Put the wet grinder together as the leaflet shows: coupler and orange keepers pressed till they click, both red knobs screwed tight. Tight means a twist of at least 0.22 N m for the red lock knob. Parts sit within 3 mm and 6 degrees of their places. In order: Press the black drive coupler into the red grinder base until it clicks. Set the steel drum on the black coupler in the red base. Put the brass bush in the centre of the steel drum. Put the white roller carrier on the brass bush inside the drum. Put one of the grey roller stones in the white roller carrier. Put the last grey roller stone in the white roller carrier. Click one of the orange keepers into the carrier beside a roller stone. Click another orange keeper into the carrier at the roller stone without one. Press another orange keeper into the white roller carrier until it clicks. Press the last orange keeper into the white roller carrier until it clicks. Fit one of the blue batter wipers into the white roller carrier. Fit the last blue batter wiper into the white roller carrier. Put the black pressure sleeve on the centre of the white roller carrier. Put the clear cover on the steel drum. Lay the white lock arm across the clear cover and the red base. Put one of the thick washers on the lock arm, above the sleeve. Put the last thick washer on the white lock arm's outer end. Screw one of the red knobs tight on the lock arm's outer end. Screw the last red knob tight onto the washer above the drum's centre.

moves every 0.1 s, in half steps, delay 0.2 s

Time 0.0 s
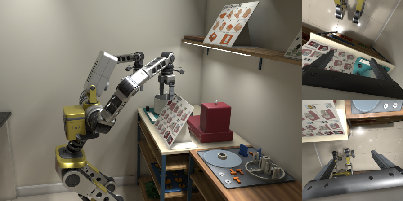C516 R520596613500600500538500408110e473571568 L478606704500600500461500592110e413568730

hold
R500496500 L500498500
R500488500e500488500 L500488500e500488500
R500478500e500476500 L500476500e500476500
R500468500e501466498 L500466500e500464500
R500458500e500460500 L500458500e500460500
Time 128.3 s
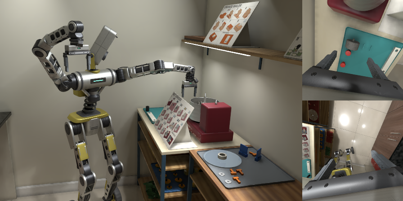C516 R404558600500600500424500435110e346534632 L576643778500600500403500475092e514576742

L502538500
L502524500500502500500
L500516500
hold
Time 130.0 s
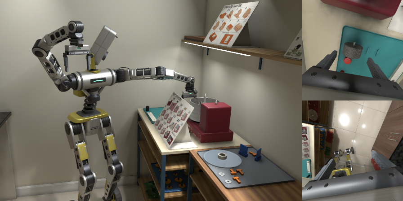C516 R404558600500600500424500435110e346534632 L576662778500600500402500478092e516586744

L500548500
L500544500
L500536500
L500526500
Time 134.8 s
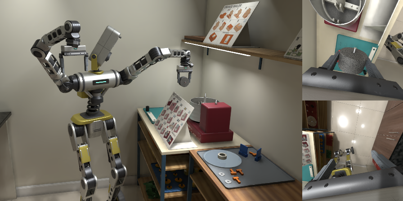C516 R401558585500600500417500444110e348534622 L567605746500600500402500479075e510548701

L498496498 B557497451
B550498457
B540499466
B527499477
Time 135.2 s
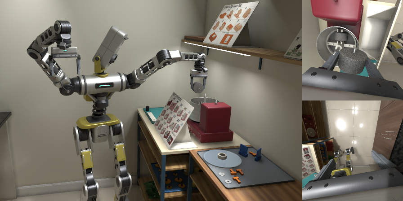C516 R396559564500600500410500457110e348534609 L583605700500600500400500494075e520548665

R499498504 L497496506 B512500489
R499498504 L497494509
hold
hold
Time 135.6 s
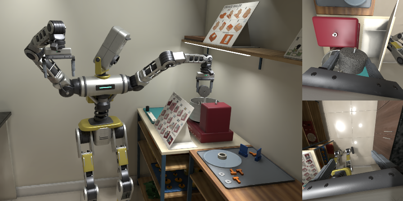C516 R394559559500600500408500461110e348534606 L586605686500600500400500498075e522548653

hold
hold
L498496500
hold
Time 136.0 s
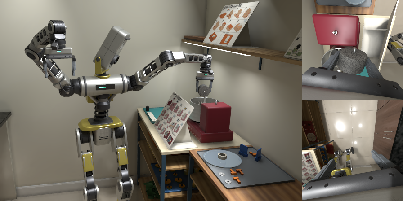C516 R394559559500600500408500460110e348534606 L586605687500600500400500498075e522548654

hold
L503494520500498500500
L507490545500496500500
L509488573500494500500
L512488591500492500500
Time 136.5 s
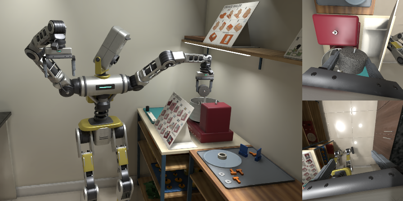C516 R394559559500600500408500461110e348534606 L587604690500600500400500497075e524547657

L517492609500490500500
L518496619500488500500
L519508621502486500500
L517524613502488498500
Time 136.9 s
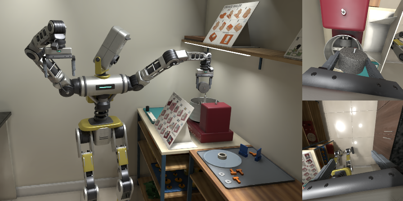C516 R394559559500600500408500461110e348534606 L590603710499600500400499490075e532548672

L511544583502490498500
L508558549500492500500
L503554520500494500500
L501542504
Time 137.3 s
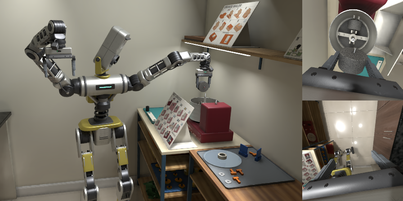C516 R394558559500600500408500460110e348534606 L593610731500600500402500482075e538554686

L500526498
L500514498
L498506500500498500500
L498500500
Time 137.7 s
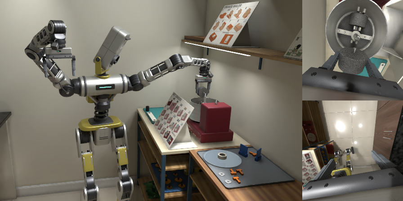C516 R394558559500600500408500461110e348534606 L594619732500600500402500480075e539556686

hold
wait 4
L498494500
hold
hold
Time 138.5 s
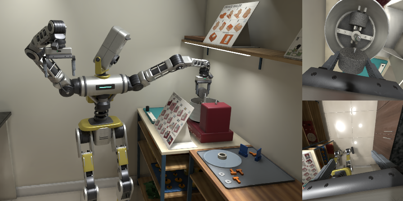C516 R394558559500600500408500460110e348534606 L593620733500600500402500479075e539556686

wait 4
L500518498
L501542496
L500560498
L500564500
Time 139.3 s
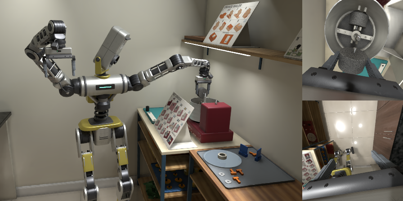C516 R394558559500600500408500460110e348534606 L593623732500600500402500479075e540558685

L498554500
L498538500
L500524500
L500520500
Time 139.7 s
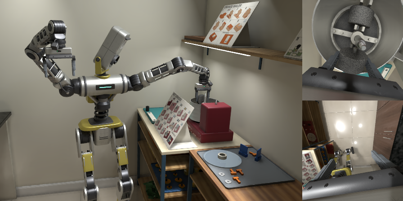C516 R394558559500600500408500460110e348534606 L593636732500600500402500479075e542562686

L500528498
L498538500
L500540500
L500534500
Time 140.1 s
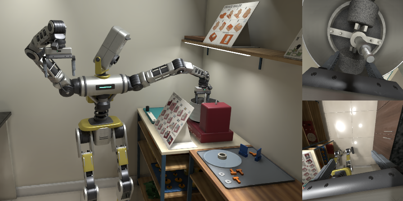C516 R394558559500600500408500460110e348534606 L594643732500600500402500479075e543564687

L500524500
L498514500
hold
L498504500500500500500
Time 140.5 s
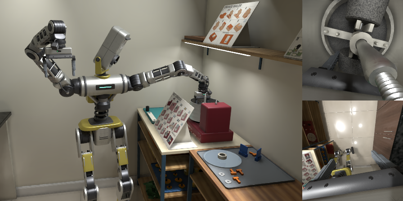C516 R394558559500600500408500460110e348534606 L594650732500600500402500479075e544567687

hold
hold
L500498500
hold
hold
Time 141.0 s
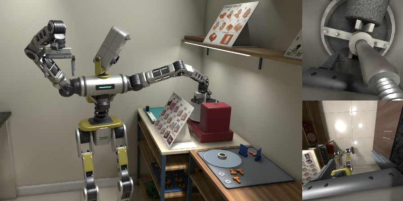C516 R394559559500600500408500460110e348534606 L594650732500600500402500479075e544567687

hold
L500496500
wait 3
L500500500500500500513
L498504500
L498506500
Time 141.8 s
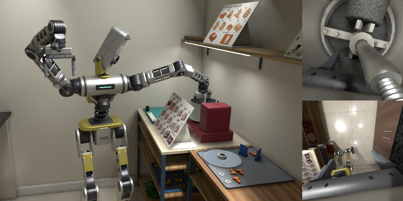C516 R394558559500600500408500460110e348534606 L594650732500600500402500479081e544567687

hold
hold
hold
L500480500
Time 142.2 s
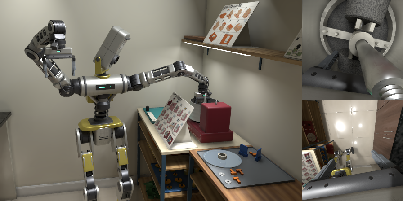C516 R394559559500600500408500460110e348534606 L594650732500600500402500479088e544567688

L500456498
L499430492
L500414484
L502406457500502500500
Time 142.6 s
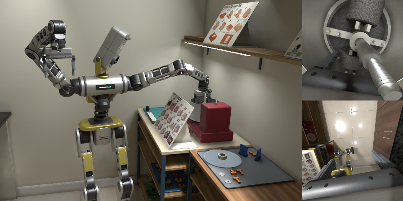C516 R394558559500600500408500460110e348534606 L593642732500600500402500479088e543563686

L501408429
L500412411
L501420403500502500500
L500434397
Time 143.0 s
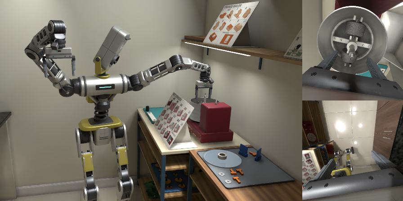C516 R394559559500600500408500461110e348534606 L594622719500600500402500480088e537554676

L501448389500502502500
L502464382500502502500
L503480376500504500500
L501492374
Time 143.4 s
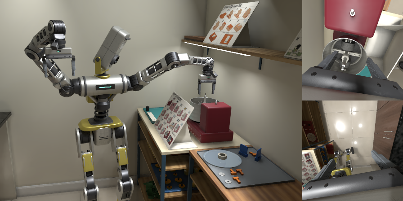C516 R394558559500600500408500460110e348534606 L594611695500600501402500482088e530551662

L501498374498502500500
L501506376498504500500
L504518378
L502546394
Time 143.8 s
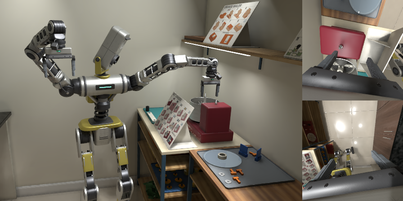C516 R394558559500600500408500460110e348534606 L594610668500600500401500484088e524553650

L502572419498502500500
L501584453
L501582480500502500500
L499564494
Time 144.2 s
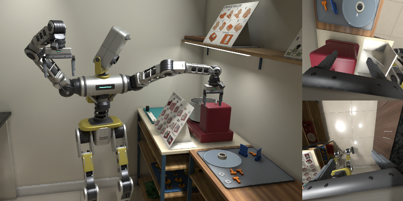C516 R394559559500600500408500460110e348534606 L594623651500600500401500486088e523561642

L500546498
L500530500
L500520502
hold
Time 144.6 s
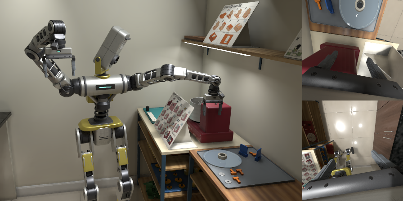C516 R394558559500600500408500460110e348534606 L594634650500600500401500486088e524566641

L500502500
hold
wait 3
B507500496
B518500488
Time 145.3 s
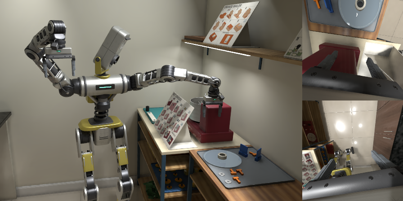C516 R394558559500600500408500461110e348534606 L594635650500600500401500486088e524566640

B531499480
L501502494500502500500 B542499473
R499502496 B552499466
B559498461
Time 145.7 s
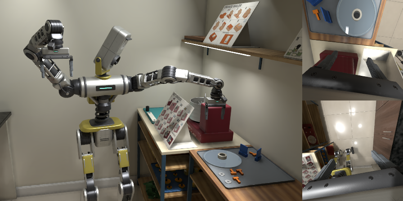C516 R392558550500600500406500465110e349534599 L597635630500600500400500492088e526566624

B563497459
L499500496 B565497458
R498500501 B564498459
B560498461
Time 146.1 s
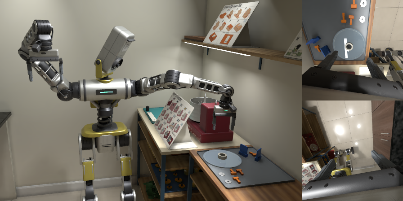C516 R385559529500600500403500477110e348534583 L599635584500600500400500504088e528566587

L501500502 B553498465
B544499471
B533499478
B521500486
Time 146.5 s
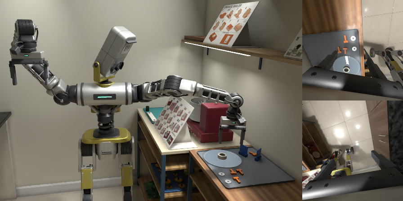C516 R378559511500600500401500487110e347534569 L596635543500600500401500515088e526566554

R502498504 L501498506
hold
hold
hold
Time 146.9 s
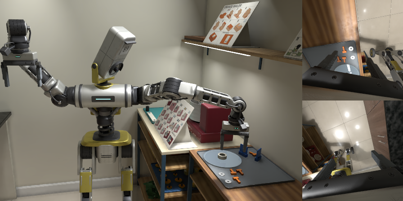C516 R376559507500600500401500490110e346534566 L594635535500600500401500517088e525566546

hold
hold
hold
L506516508500494500460
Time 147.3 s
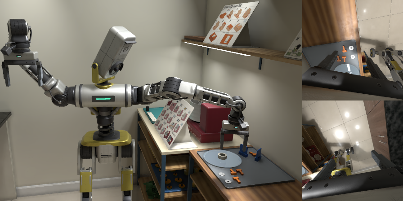C516 R376558508500600500401500490110e346534566 L595635535500600500401500517088e525566547

L514534515500488500460
L523554524500482500460
L528566531500476500487
L534578537500472500500
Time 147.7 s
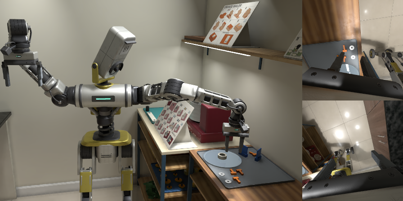C516 R376558508500600500401500490110e346534566 L597642538500600500400500509040e528570547

L534582537500470500500
L530576534500474500500
L525562528500478500500
L517546521500484500500
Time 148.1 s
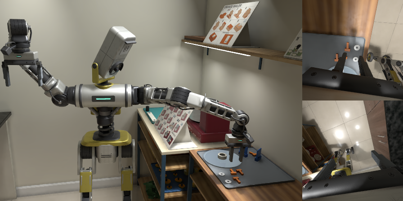C516 R376558508500600500401500490110e346534566 L604658545500600500401500489037e536580549

L512534514499488498500
L508522507
L505514506500496500500
hold
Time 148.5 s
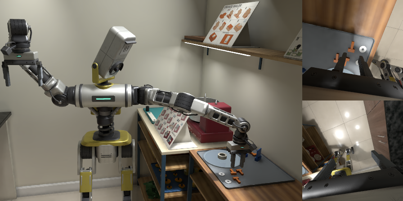C516 R376558508500600500401500490110e346534566 L607666549500600500402500480037e539586551

hold
hold
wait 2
L500520500
L501540502
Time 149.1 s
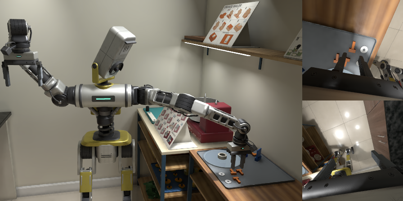C516 R376558508500600500401500490110e346534566 L607667549500600500402500479037e540586552

L502556504
L501558502
L501552502
L500540500
